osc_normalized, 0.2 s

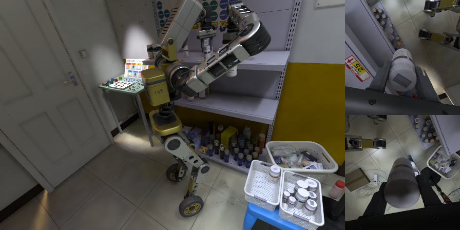R 341 -135 1202, 0 0 -100, 95 32 0, 51. L 340 136 1202, 0 0 -100, -100 9 0, 42. Base. Camera -199 -870 1448, 19 82 -53, 94 -31 -15

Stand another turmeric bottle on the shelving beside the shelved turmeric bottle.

[0.000, 0.000, 0.000, 0.000, 0.000, 0.000, 0.25, 0.000, 0.000, 0.000, 0.000, 0.000, 0.000, 0.41, 0.144, 0.007, 0.195]
